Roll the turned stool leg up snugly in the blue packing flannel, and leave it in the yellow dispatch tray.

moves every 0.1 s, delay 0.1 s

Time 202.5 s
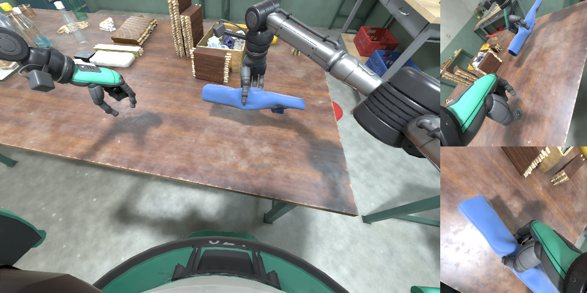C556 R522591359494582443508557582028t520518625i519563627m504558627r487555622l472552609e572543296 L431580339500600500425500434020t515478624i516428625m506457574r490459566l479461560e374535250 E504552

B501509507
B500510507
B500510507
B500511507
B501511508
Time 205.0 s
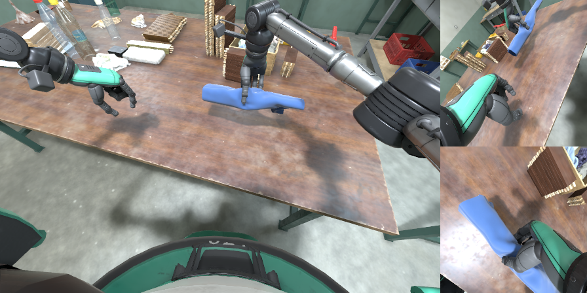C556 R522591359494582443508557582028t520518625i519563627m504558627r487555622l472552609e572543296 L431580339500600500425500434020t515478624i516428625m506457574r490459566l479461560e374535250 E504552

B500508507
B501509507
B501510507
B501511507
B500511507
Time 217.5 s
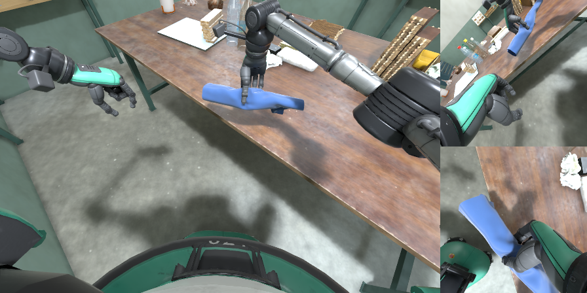C556 R522591359494582443508557582028t520518625i519563627m504558627r487555622l472552609e572543296 L431580339500600500425500434020t515478624i516428625m506457574r490459566l479461560e374535250 E504552

B501513509
B501514510
B501515511
B501516512
B501517512
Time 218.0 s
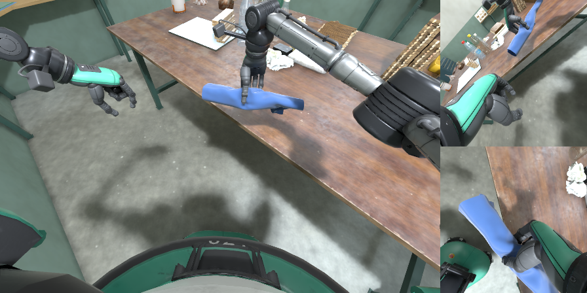C556 R522591359494582443508557582028t520518625i519563627m504558627r487555622l472552609e572543296 L431580339500600500425500434020t515478624i516428625m506457574r490459566l479461560e374535250 E504552

B501517512
B501517512
B500516512
B500516511
B501515510
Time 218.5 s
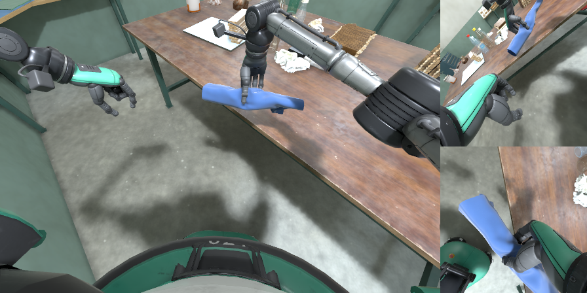C556 R522591359495582443508557582028t520518625i519563627m504558627r487555622l472552609e572543296 L431580339500600500425500434020t515478624i516428625m506457574r490459566l479461560e374535250 E504552

B501514510
B501512509
B501511507
B500509506
B500507505
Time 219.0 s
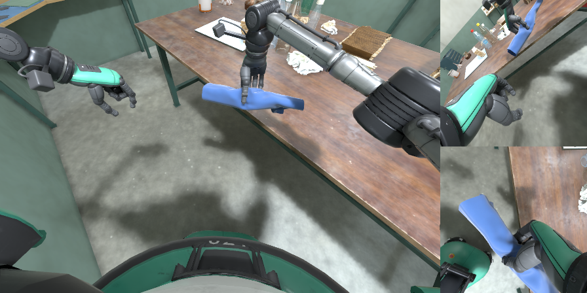C556 R522591359495582443508557582028t520518625i519563627m504558627r487555622l472552609e572543296 L431580339500600500425500434020t515478624i516428625m506457574r490459566l479461560e375535250 E504552

B500504504
R501499500
B500501501
B502501500
B503501501
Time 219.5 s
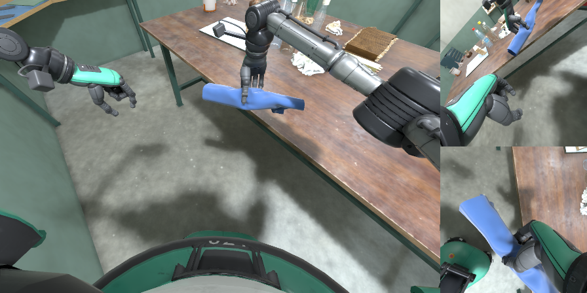C556 R522591359495582443508557582028t520518625i519563627m504558627r487555622l472552609e572543296 L431580339500600500425500434020t515478624i516428625m506457574r490459566l479461560e374535250 E504552

B504501501
B506501502
B507502502
B508502502
B509502502
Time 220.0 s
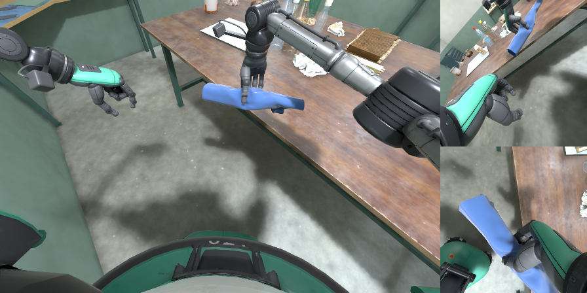C556 R522591359494582443508557582028t520518625i519563627m504558627r487555622l472552609e572543296 L431580339500600500425500434020t515478624i516428625m506457574r490459566l479461560e374535250 E504552

B510503503
B510503503
B510503503
B510503503
B509502503
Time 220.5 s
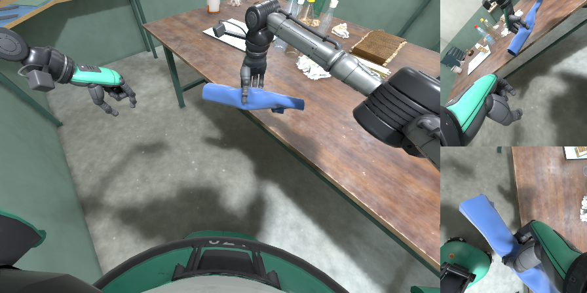C556 R522591359495582443508557582028t520518625i519563627m504558627r487555622l472552609e572543296 L431580339500600500425500434020t515478624i516428625m506457574r490459566l479461560e374535250 E504552

B508502503
B508502502
B507502502
B506501502
B504501501
